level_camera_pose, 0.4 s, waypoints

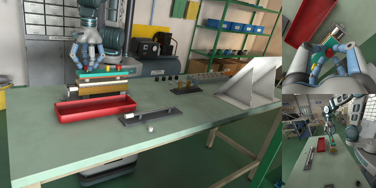R -194 254 821, 0 100 0, -48 0 88, 39, tips 0 -29 157, 30 0 157, 0 29 157, -29 0 157. Base. Camera 404, 6 40 92, 99 -14 0
R452563455500600500452500588039t500500500i500500500m500500500r500500500 B500500500

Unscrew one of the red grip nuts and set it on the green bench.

R451563455500600500463500593036t500505500i495500500m500495500r505500500
